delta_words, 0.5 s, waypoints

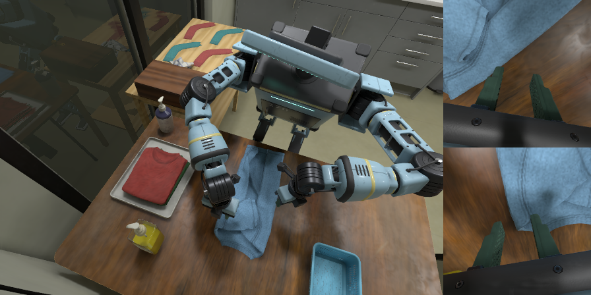R 27 777 253, 5 100 -2, 93 -6 -38, 36. L 255 760 293, -7 100 4, 94 6 32, 36. Base. Camera 871, 3 82 57, 100 -4 0

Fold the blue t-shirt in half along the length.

R left 10 down 33 near 23 L left 61 down 37 near 120 tipnear 3 cw 34
